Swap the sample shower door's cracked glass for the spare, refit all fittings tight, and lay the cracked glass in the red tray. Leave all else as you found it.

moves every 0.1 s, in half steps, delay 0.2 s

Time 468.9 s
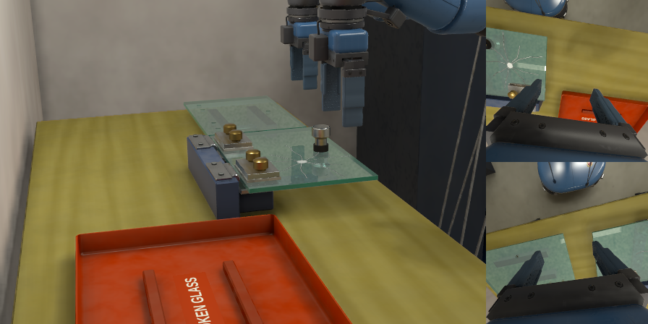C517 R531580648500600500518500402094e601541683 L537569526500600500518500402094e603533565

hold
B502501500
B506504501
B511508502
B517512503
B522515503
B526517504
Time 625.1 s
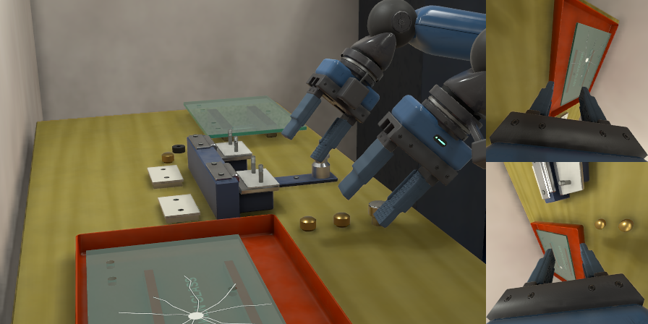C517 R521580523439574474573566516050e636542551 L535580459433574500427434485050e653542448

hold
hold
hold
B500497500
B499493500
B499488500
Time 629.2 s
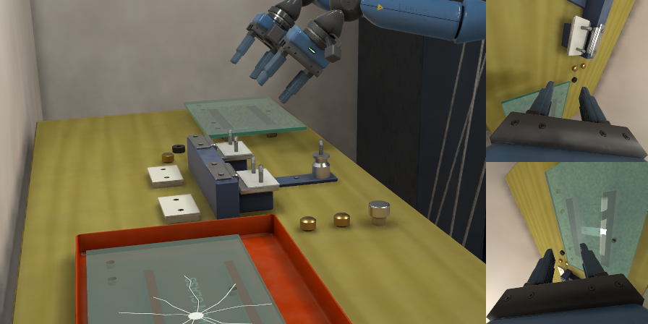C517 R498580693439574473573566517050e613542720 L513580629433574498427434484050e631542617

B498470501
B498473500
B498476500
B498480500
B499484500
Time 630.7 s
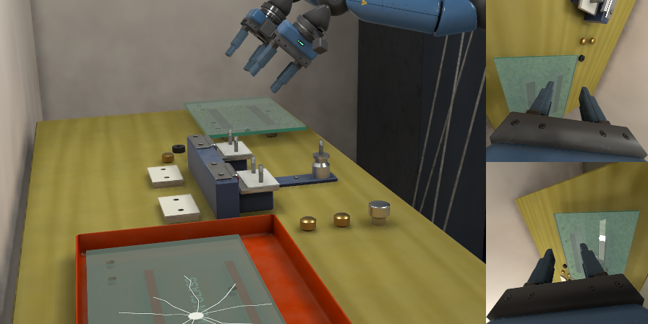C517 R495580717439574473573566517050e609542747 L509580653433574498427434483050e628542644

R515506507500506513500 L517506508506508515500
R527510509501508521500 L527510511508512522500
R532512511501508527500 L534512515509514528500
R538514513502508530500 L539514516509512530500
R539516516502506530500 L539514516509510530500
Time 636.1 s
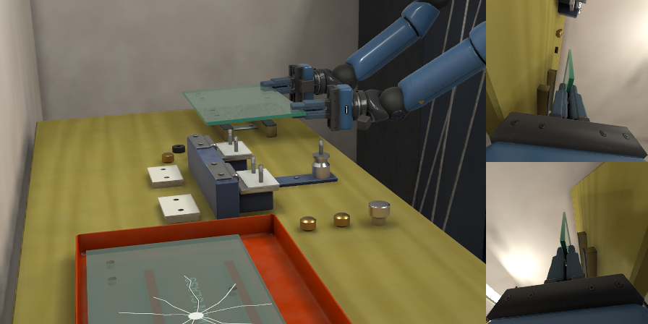C517 R510595723407501465501600500008e626542749 L525595659401501490499400500008e640543642

R500468500 L502466501
R502480501 L502480501
R502488501
hold
hold
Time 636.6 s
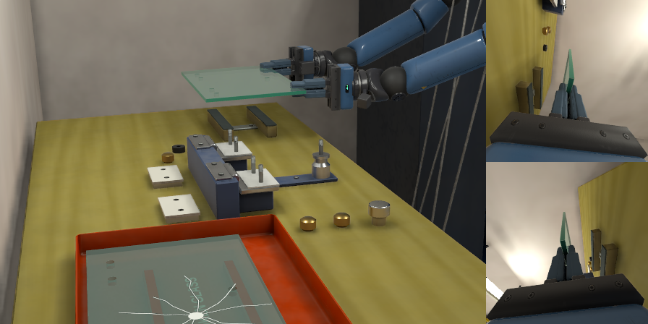C517 R510585723406500465500600500008e632541750 L525585659400500490500400500008e647542639

B500501500
L502492501 B500505500
B500512500
B500521500
B500529501
B500537501
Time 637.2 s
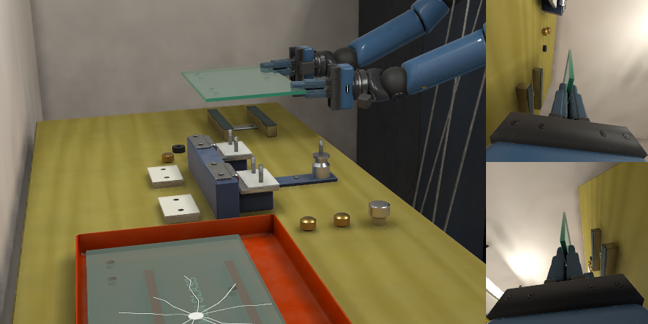C517 R511585721406500465500600500008e633541748 L526585657400500490500400500008e647542637

B500543501
B499548500
B499551500
B500553501
B500554501
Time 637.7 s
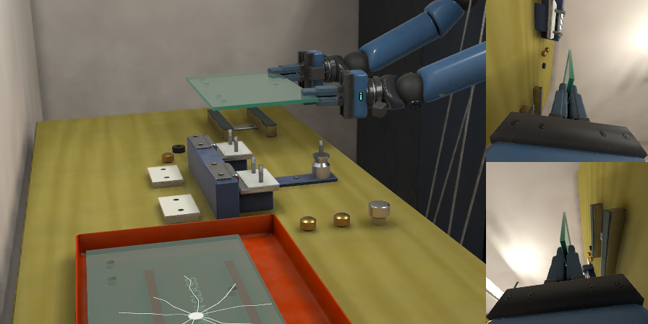C517 R516585699407500464500600500008e637541727 L531585636401500490500400500008e652542616

B500555501
B500553500
B500550500
B499546501
B499541501
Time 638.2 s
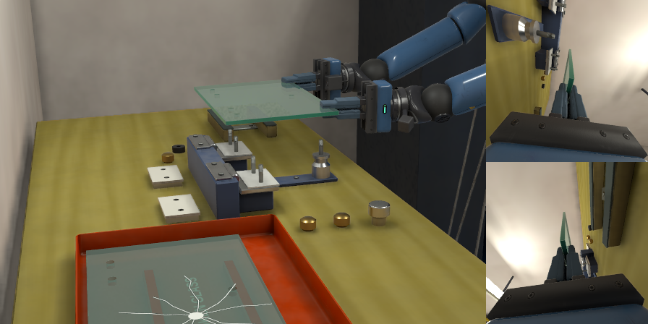C517 R522585669407500464500600500008e644541697 L538585606401500490500400500008e659542587

B500534500
B500527500
B500519500
B500511500
hold
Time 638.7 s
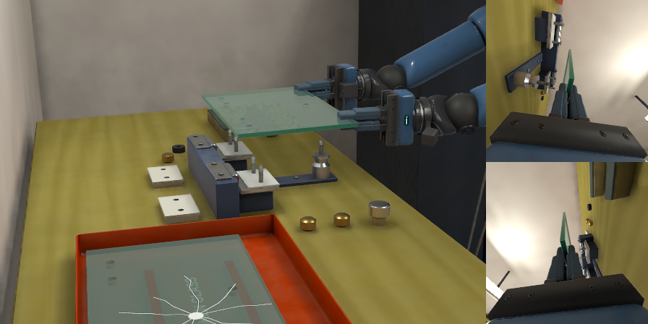C517 R528585648407500464500600500008e649541676 L543585584401500489500400500008e665542566

hold
hold
hold
hold
hold
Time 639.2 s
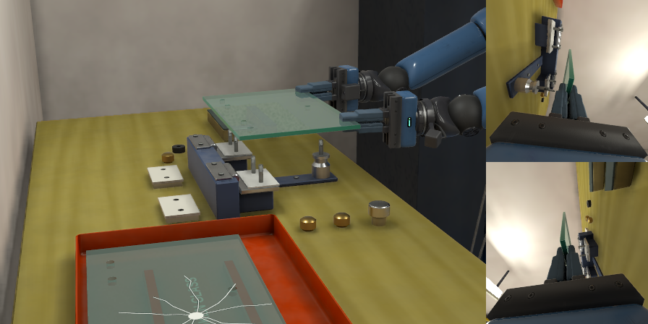C517 R528585646407500464500600500008e650541674 L543585582401500489500400500008e665542563

R505492491500500503500 L505492491500500503500 B500500500
R506492487498500506500 L506490487498500506500
R506492477 L506492477
R508496465 L508496465
R509500451 L512500450
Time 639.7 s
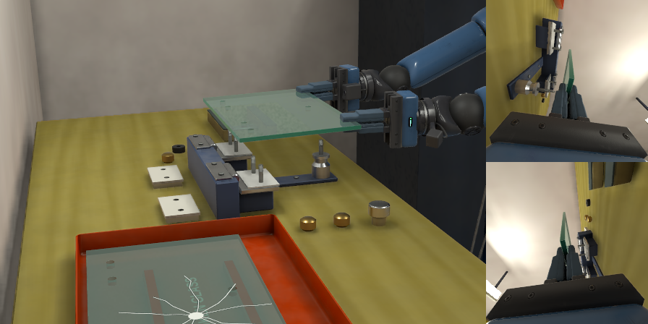C517 R529585644407501464501600500008e650541674 L544585580401501490499400500008e666542563

R511500442 L511502442499500507500
R513500439499498507500 L512502438
R512500440499498507500 L512500440
R511500448 L511498448
R511496458 L508496455
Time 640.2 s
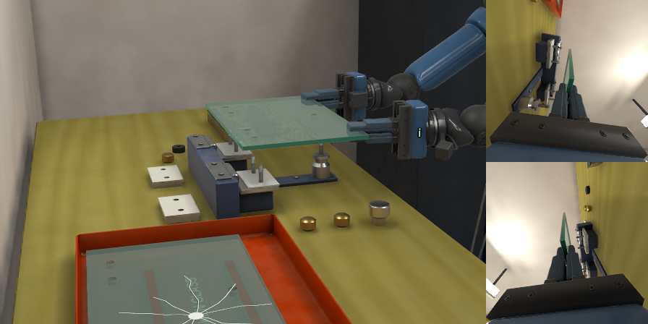C517 R531586631406500465500600500008e646541679 L545586567400500491500400500008e670542565

R510496472 L507496469
R507494482 L505496481
L502494491
R504492498
hold
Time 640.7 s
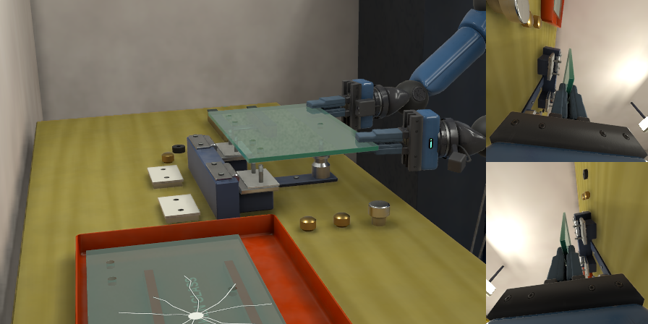C517 R532588620406500465500600500008e641542679 L547588557400500491500400500008e671541568

hold
hold
L501492498
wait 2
R506498499 L501498498
R506506499 L501504498
R506510499499500507500 L501510498499500507500
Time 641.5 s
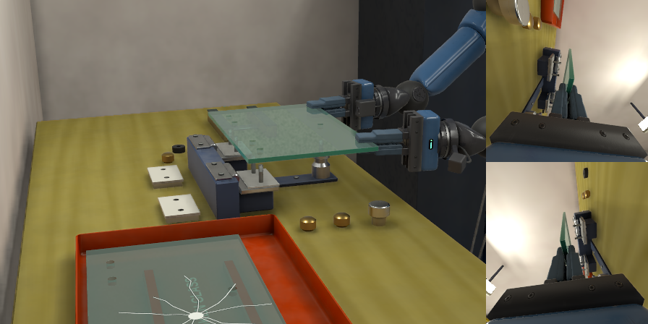C517 R532588620406499465499600500008e641542679 L547588556400500491500400500008e671541568

R506512499 L501512498
R504514498 L501514498
R503512500 L501512498
R504512501 L503512500
R504514501 L503514500
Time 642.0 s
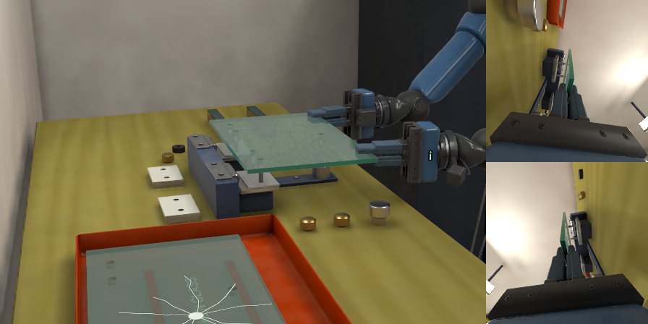C517 R532593620406499465499600500008e638542677 L547593556400499491501400500008e667542568

R503514500 L503514500
R503512500 L502512501
R503512503499500504500 L502510501499500504500
R502508501 L502508501
R503502500500500503500 L503504500500500503500
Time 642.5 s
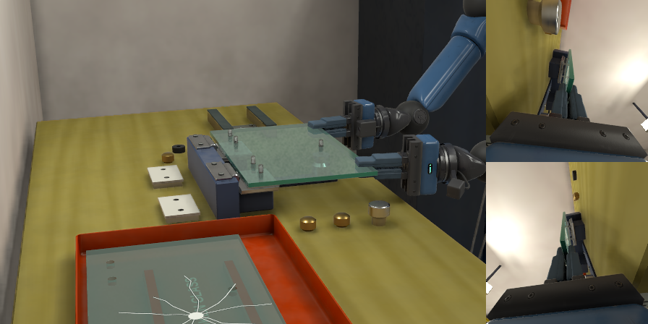C517 R533599620406499465499600500008e634543674 L547599556400499491501400500008e663542568

R503500500500500500500 L503500500500500500500
hold
hold
hold
R502500501500500500514 L502500501499500502514
